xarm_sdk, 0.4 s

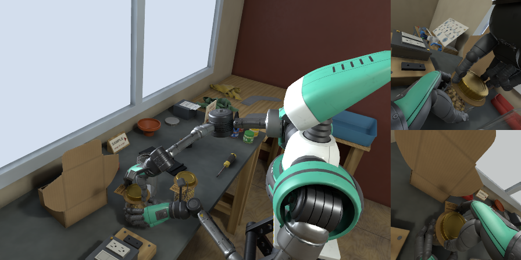R 549 32 122, 0 -1 -100, 86 -50 0, 71, tips 16 4 125, 25 90 125, 6 91 125, -10 42 56, -22 42 51. L 543 34 60, 80 -47 -38, -50 -86 0, 79, tips 15 0 125, 21 -94 127, 4 -94 126, -13 -92 122, -28 -94 107. Base. Camera 232 819 862, 15 -86 -49, -97 -23 11
right.set_servo_cartesian([549.3, 32.0, 121.8, 179.7, 0.3, 59.7])
right.set_gripper_position(629)
right.move_thumb(16.0, 4.3, 125.0)
right.move_index(24.5, 89.7, 125.5)
right.move_middle(6.1, 90.8, 125.2)
right.move_ring(-9.9, 42.1, 56.2)
right.move_little(-21.6, 41.5, 51.0)
left.set_servo_cartesian([543.4, 33.9, 59.8, 179.5, -67.9, -29.7])
left.set_gripper_position(698)
left.move_thumb(14.9, -0.2, 124.6)
left.move_index(21.2, -94.3, 127.0)
left.move_middle(4.4, -93.9, 126.0)
left.move_ring(-12.6, -91.9, 122.2)
left.move_little(-27.5, -93.8, 107.1)
base.move(0.0, 0.0, 0.0)

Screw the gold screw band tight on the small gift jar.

right.set_servo_cartesian([547.5, 30.6, 122.0, 180.1, 0.5, 63.9])
right.set_gripper_position(651)
right.move_thumb(15.8, 2.5, 124.9)
right.move_index(24.6, 91.6, 125.6)
right.move_middle(6.2, 92.5, 125.3)
right.move_ring(-10.0, 42.3, 55.9)
right.move_little(-20.9, 40.7, 51.6)
left.set_servo_cartesian([543.2, 35.4, 59.3, 178.6, -67.8, -28.5])
left.set_gripper_position(570)
left.move_thumb(17.6, -43.1, 118.8)
left.move_index(20.5, -78.5, 128.9)
left.move_middle(4.4, -79.8, 125.0)
left.move_ring(-12.5, -85.4, 122.3)
left.move_little(-27.5, -94.0, 107.1)
base.move(0.0, 0.1, 0.0)
